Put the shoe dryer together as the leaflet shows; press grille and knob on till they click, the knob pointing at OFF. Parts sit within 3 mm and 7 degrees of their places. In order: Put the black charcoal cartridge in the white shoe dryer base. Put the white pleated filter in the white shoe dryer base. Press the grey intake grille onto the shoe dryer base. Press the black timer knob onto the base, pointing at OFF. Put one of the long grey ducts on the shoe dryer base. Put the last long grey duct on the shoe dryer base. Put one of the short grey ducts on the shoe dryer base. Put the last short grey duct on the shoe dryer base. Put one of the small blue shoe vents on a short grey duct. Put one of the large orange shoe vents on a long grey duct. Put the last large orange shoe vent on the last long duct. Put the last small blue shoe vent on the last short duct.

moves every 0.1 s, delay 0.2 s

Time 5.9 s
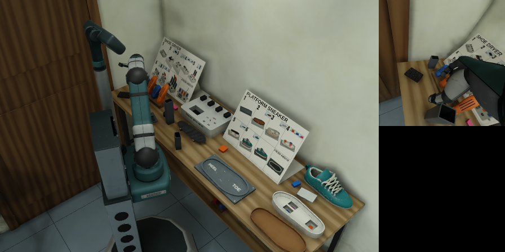C541 R407798708472596502519503598042t515508625i515586626m506544575e435723594

R466538537503498502500
R472544530503499502500
R480542520
R489535511502500501500
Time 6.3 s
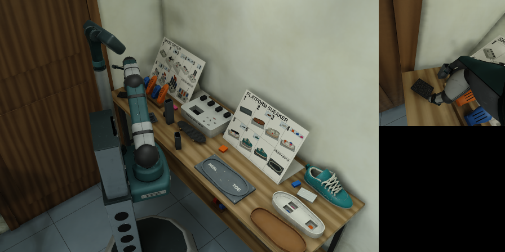C541 R393813723469595504516501599042t515508625i515586626m506544575e428743608

R496521505
R499509501
hold
hold
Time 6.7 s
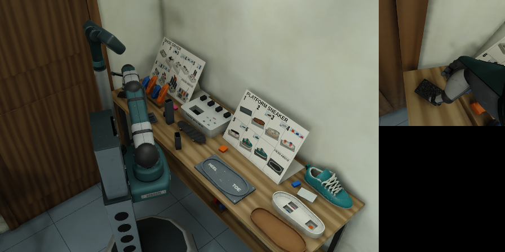C541 R390823726468595505516500599042t515508625i515586626m506544575e427751612

R500501500
R498511500500501501500
R496521500500502502500
R495528500
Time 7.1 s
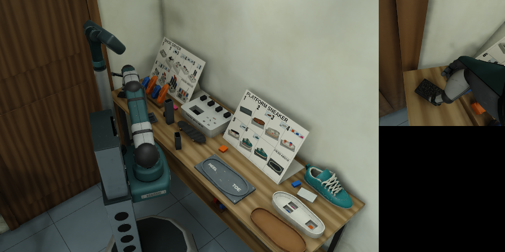C541 R390825726468595505516500599042t515508625i515586626m506544575e427752612

R496529500501501501500
R496523500501500501500
R497516500
R499508500
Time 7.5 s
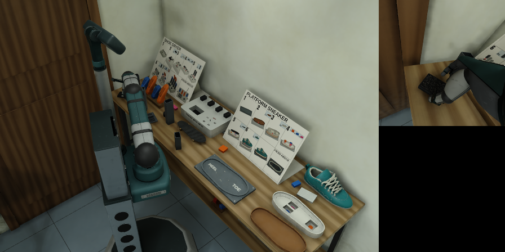C541 R388836726466594506517500598042t515508625i515586626m506544575e425757614

hold
hold
Rt500505500i500496500
hold
Ri500496500
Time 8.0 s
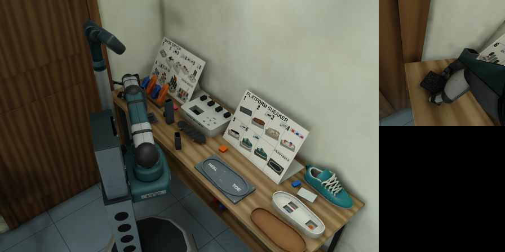C541 R388838726466594506517500598041t515508625i515585626m506544575e425759614

Rt499504500i500496500
Ri500495500
Rt499503500i500495500
Rt499504500i500495500
R500501500t499499500i500499500
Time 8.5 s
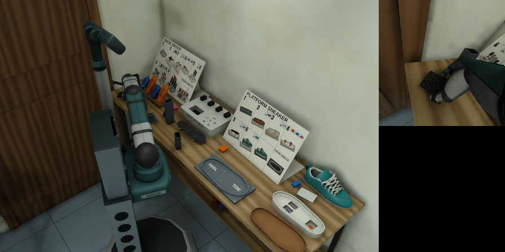C541 R388838726466594506517500598033t516512625i515577626m506544575e425759614

Rt500505499i501494499m500500499
Rt500512499i501488498m500500497
Rt501517498i502484497
Rm500500497
R500493501t501518497i502484497m500500497
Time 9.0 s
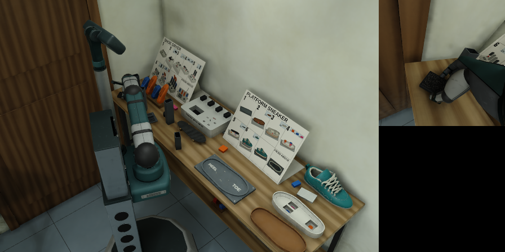C541 R388838726466594506517500598031t516513625i515575625m506544572e425759614

R501479501m500500497
R505462499i501484497m500500497
R512449496500501500500t501517498m500500497
R522445493500503500500
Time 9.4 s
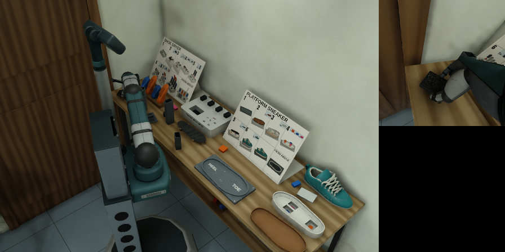C541 R388830726466594506517500598031t516514624i516575625m506544568e426754613

R532449489499504499500m500500497
R542458484499505499500
R549467480500506499500m500500497
R554476476500507499500
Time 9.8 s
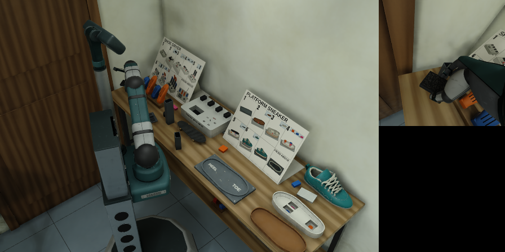C541 R401810722467594508523500597031t516514624i515575625m506544565e432738606

R556483473499507499500
R556489472499507499500
R557494471499508499500
R558498470499509499500
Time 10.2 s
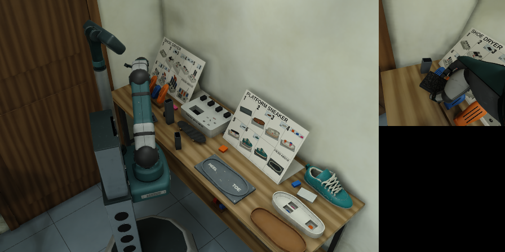C541 R423802712468594511532499595031t516514624i515575625m506544563e441723595

R558501470499509499500
R558504469499509499500
R558506469499509499500
R557507469499510499500
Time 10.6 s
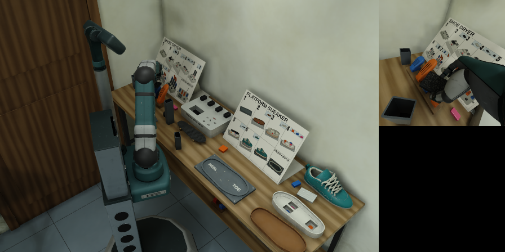C541 R446802700471594515544500590031t516514624i515575625m506544563e448715585

R557509468499510499500
R557510468499511499500
R557511468499511499500
R557513468499511499500
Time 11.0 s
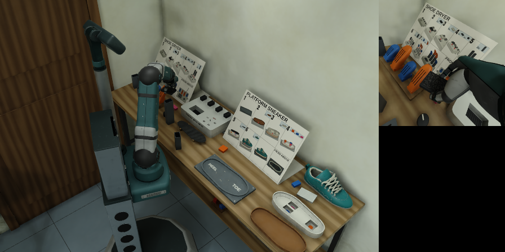C541 R468805687473595518556500583031t516514624i515575625m506544563e454710578

R556514468499511499500
R555516469499511499500
R551519471500511499500
R542522476500509500500
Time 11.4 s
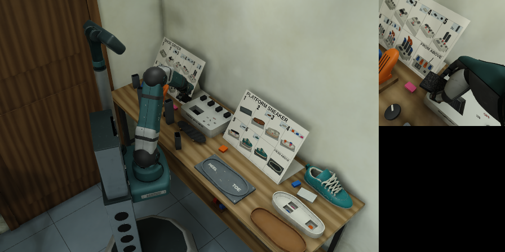C541 R490811674477595522569500573031t516514624i515575625m506544563e460709574

R528522484499506500500
R516516492
R507508496500501499500
hold
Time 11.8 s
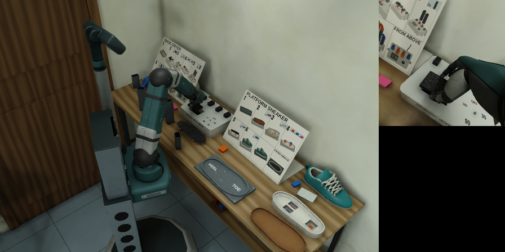C541 R502819668479595523575501566031t516514624i515575625m506544563e465711575

hold
hold
R501503500
R501505500500501500500
R501507500
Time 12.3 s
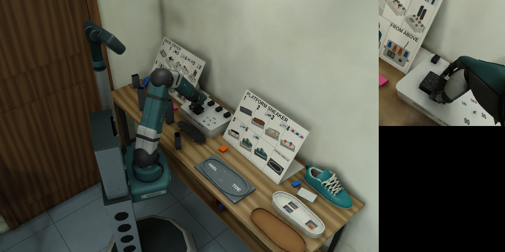C541 R503820667480595523575500566031t516514624i515575625m506544563e466711575

R500507500
R500505500500500500500
hold
R500500500
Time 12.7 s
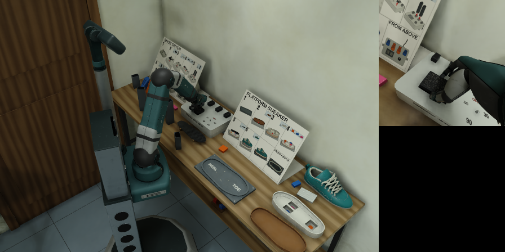C541 R503822667479595524576500566031t516514624i515575625m506544563e467712577

hold
Rt500513498i501488498m500501500
Rt500504500i500496500
Rt500499500i500501500m500499500
Rt500497500i500503500m500499500
Rt500495500i500505500
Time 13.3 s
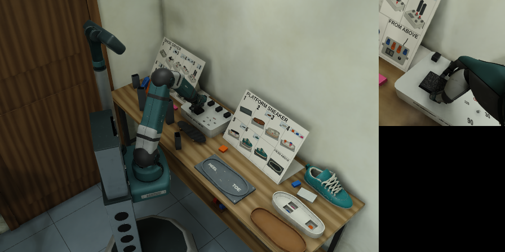C541 R503823667479595524576500566032t515513624i515576626m506545563e467712577

Rt500487500i500516500m500500505
Rt500490500m500499507
Rt500496500i501511499m500499507
Ri501501500m500500506
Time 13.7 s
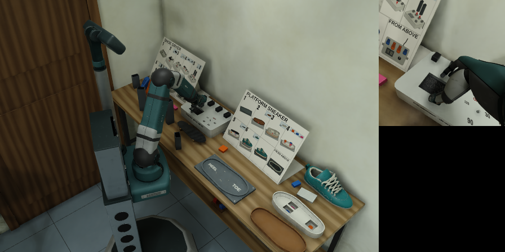C541 R503823667479595524576500566047t515504625i515588626m506543566e467712577

Rm500501504
Ri500498500
hold
Rm500500501
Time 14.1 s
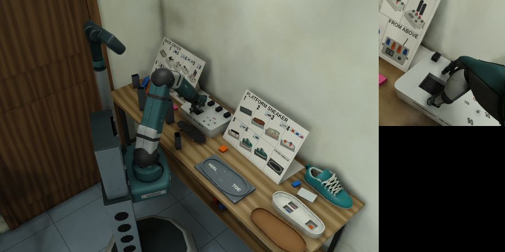C541 R503823667479595524576500566050t515502625i516592626m506543573e467712577

R500498499t500504500i500495500
R500490498500499499500
R503481495499497497500t500504500
R510477483498494492500t500503500i500496500
R519479469497492488500t500514499i500485499m500500498
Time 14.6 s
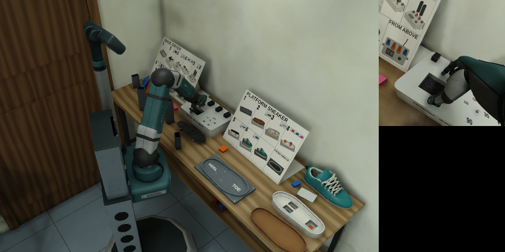C541 R504820667480595524575499566045t515506625i515587625m506543574e466711574

R526482457497493486500t500504500i500495500m500500499
R531485451496495485500t500497500i500505500m500500501
R533487448495497486500
R534488447494498487500m500500501
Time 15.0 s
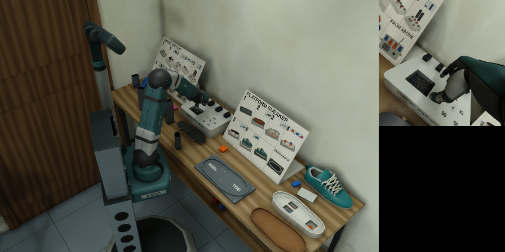C541 R512812653495598519567490573033t515513624i515578625m506543573e463705562

R536489447494500488500
R537490447494502489500
R537490447494503490500
R537490446493503490500
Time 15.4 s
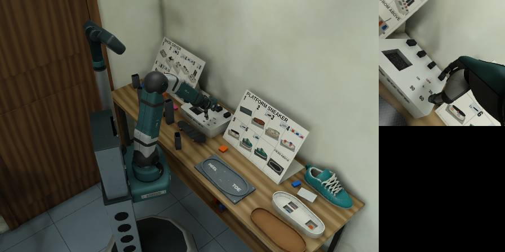C541 R526807632513599512563483575042t515508625i515586625m506543574e461701551

R538492446492504490500
R539493446492504491500
R539493446492505492500
R539494445492506492500
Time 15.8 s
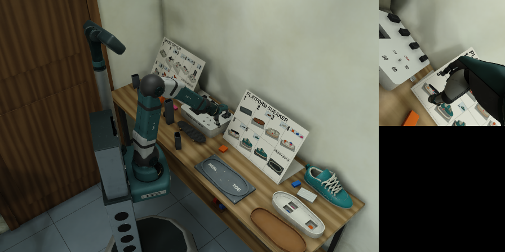C541 R541803611526596502564481574042t515508625i515586625m506543574e459700545

R539495446492506492500
R540495446491505492500
R541496446490505493500
R541497446490505494500
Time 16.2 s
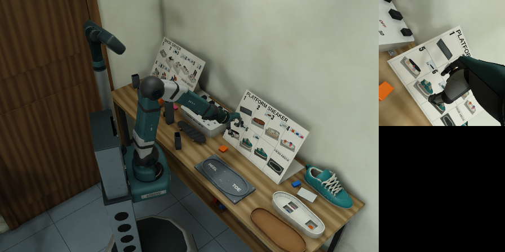C541 R557801590537592489568481571042t515508625i515586625m506543574e460700542

R541498446491505494500
R541499447491505494500
R541502447490505495500
R543503447490504495500
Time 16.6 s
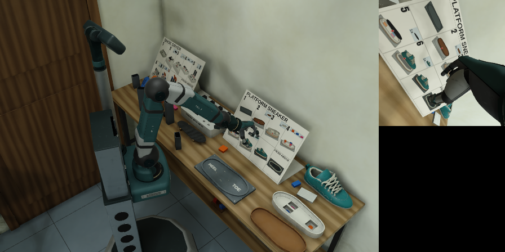C541 R573799569543587475571485569042t515508625i515586625m506543574e467701541

R543505448490503495500
R543508450489503496500
R543512451489502497500
R544516453490502497500
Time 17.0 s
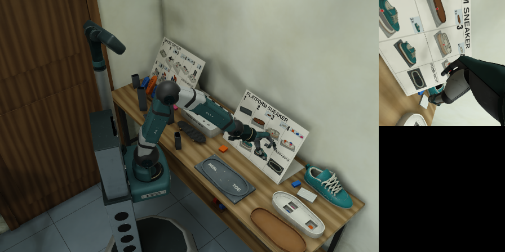C541 R590800548547579461573490567042t515508625i515586625m506543574e480706539

R544523457490501497500
R543530463491500497500
R539539471492499497500
R533543480494499498500
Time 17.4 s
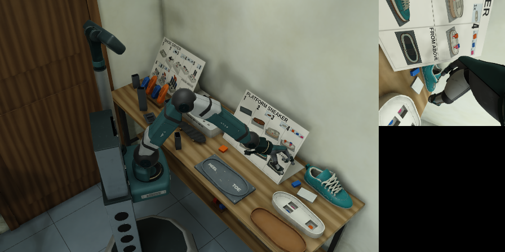C541 R608808530549571449574497567042t515508625i515586625m506543574e496715535

R523539489
R514530495499500499500
R506517499
hold
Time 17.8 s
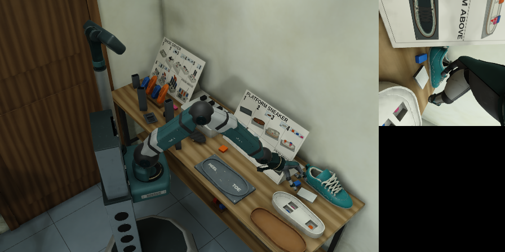C541 R620823523550567445574500567042t515508625i515586625m506543574e510727533

hold
hold
hold
hold
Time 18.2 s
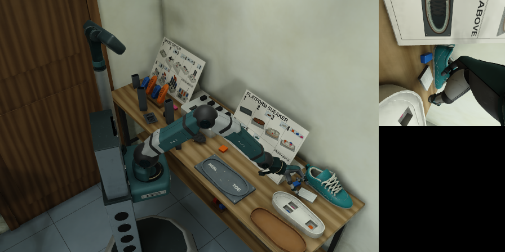C541 R621826523550566445574500567042t515508625i515586625m506543574e511728533

R501500500
hold
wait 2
R506508503498498499500
R513517504497497497500
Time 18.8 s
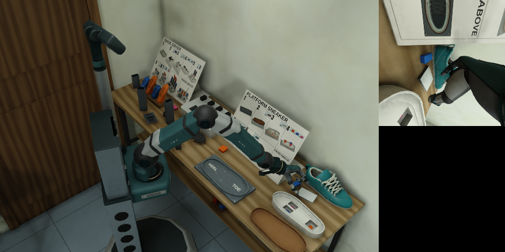C541 R621826523550566445574500567042t515508625i515586625m506543574e511728533

R516525502
R514525498499499498500
R510521496499500499500
R506515497
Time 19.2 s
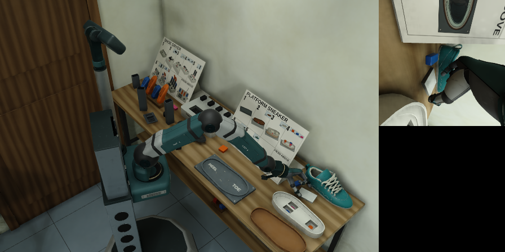C541 R627834523554563444572500569042t515507625i515586625m506543574e517736533

R502508498
hold
R500500500
hold
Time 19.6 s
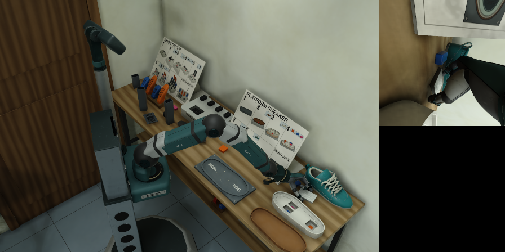C541 R629838522554563444572500569042t515508625i515586625m506543574e519740532

Rt500505500i500494500
hold
Rt500505500i500495500
Rt500504500i500495500
Ri500495500
Rt500503500i500499500
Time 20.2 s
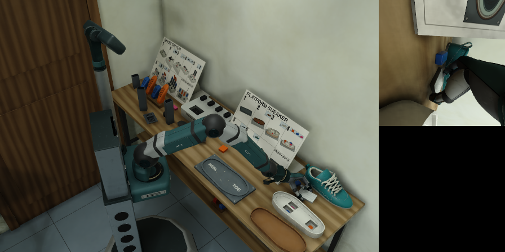C541 R629838522554563444572500569034t515512625i515580625m506543574e519740532

Rt500501500i500498500m500500499
Rm500500498
R500500500501501501500t500502500i500497500m500500497
R500499499507505506500m500500497
R501498497514510511500
R503497495520516515500
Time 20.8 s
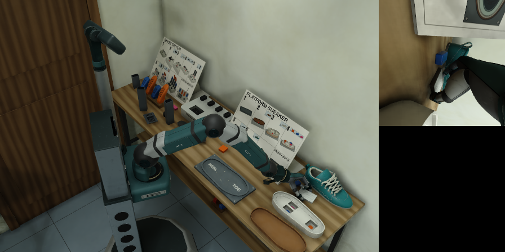C541 R629838522552564444573500568033t514513625i515578625m506543572e519740532

R503497493525522517500
R502498492527526515500t502503500i500497500
R501499491527529512500
R501500492526531509500
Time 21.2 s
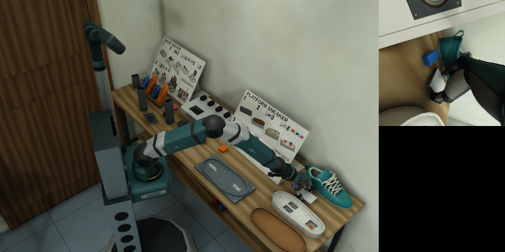C541 R628838520523588458588499548032t514513625i515578625m506543571e520741530

R501501494526533505500
R500501495525533502500
R500502495524533499500
R499502495524533495500
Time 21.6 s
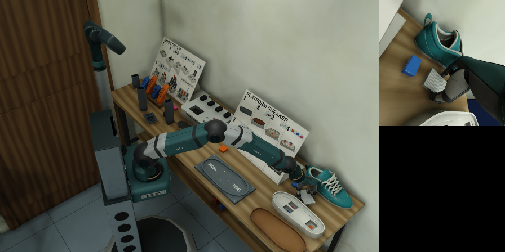C541 R628838519501599489600500504032t514513625i515578626m506543571e521744527

R498503495524533493500
R497503496523531490500
R497504497522528488500
R496504497518522488500
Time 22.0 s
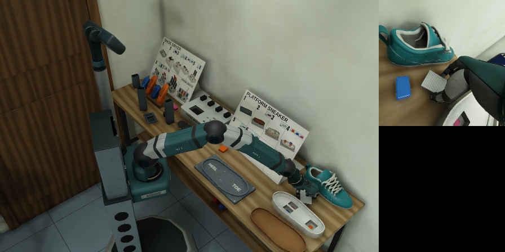C541 R628838518510597522591500458032t514513625i515578626m506543571e520742526

R497504498513515490500
R498503498506508494500
R499503499
R500503499500500500500
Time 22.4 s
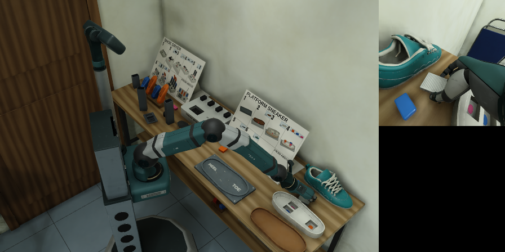C541 R628838518532587537575500434032t515513625i515578626m506543571e518739525

hold
hold
Rt499505499i500496499
R499500500t500510499i501491499m500500499
R499487501t500516498i502486498m500500497
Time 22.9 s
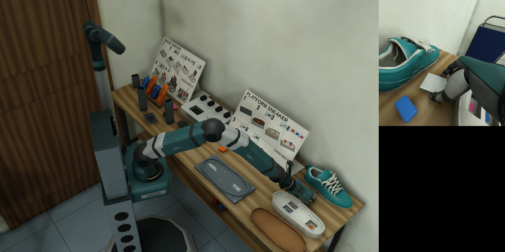C541 R628838518533587537575500433032t516513625i515577625m506543571e518740525

R497470502t500517497i501484497
R491453508500499499500t500517498i501483497m500500497
R482445514499498500500m500500497
R474446523499496501500m500500497
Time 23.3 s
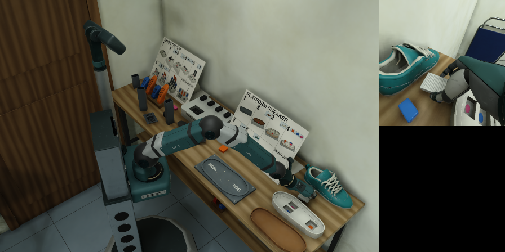C541 R626827519533587538575500434030t515515624i515576625m506544567e514733526

R467452530499495501500m500500497
R462460537499494501500
R458467541499492501500t501517497m500501498
R456474545499491501500
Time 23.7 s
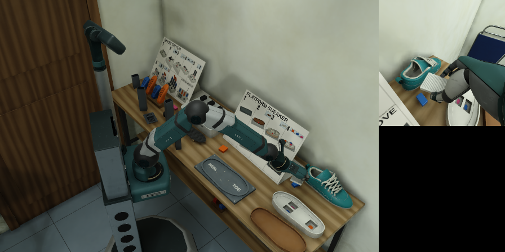C541 R613807530531587539579500438030t515515625i515576625m506544564e498716531

R456480548499490501500
R456486550499490501500
R456490552499489501500
R456493553499488502500
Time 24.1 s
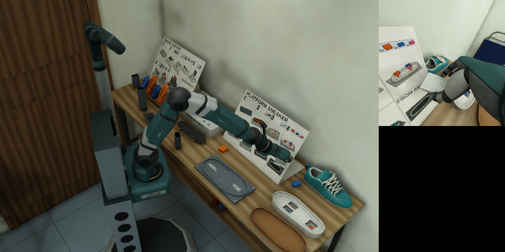C541 R595798548525588541586499449030t515515624i515576625m506545563e481706536

R456496554499487502500
R457499555499486501500
R458502556499486501500
R458504557499485501500
